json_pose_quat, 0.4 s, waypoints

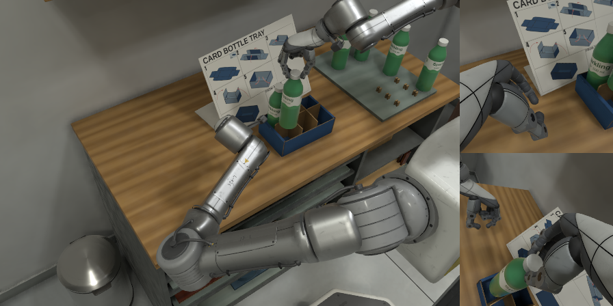R 607 -37 317, 0 0 -100, 79 61 0, 23, tips 15 28 134, 26 67 136, 7 66 135, -12 46 60. L 609 146 141, -1 -42 -91, -100 3 0, 6, tips 17 -35 122, 18 -66 123, 7 -47 80, -11 -43 71. Base. Camera -117 688 1115, 54 -37 -75, -56 -83 1
{"right": {"position": [0.607, -0.037, 0.317], "rotation": [0.001, -0.439, -0.898, 0.002], "gripper": 0.023, "thumb": [0.015, 0.028, 0.134], "index": [0.026, 0.067, 0.136], "middle": [0.007, 0.066, 0.135], "ring": [-0.012, 0.046, 0.060]}, "left": {"position": [0.609, 0.146, 0.141], "rotation": [0.156, 0.680, -0.700, 0.152], "gripper": 0.006, "thumb": [0.017, -0.035, 0.122], "index": [0.018, -0.066, 0.123], "middle": [0.007, -0.047, 0.080], "ring": [-0.011, -0.043, 0.071]}, "base": [0.000, 0.000, 0.000]}

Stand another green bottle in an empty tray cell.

{"right": {"position": [0.604, -0.040, 0.272], "rotation": [0.003, -0.438, -0.899, -0.004], "gripper": 0.009, "thumb": [0.016, 0.053, 0.126], "index": [0.023, 0.053, 0.131], "middle": [0.006, 0.056, 0.131]}, "left": {"rotation": [0.155, 0.680, -0.701, 0.152], "index": [0.018, -0.067, 0.123]}}
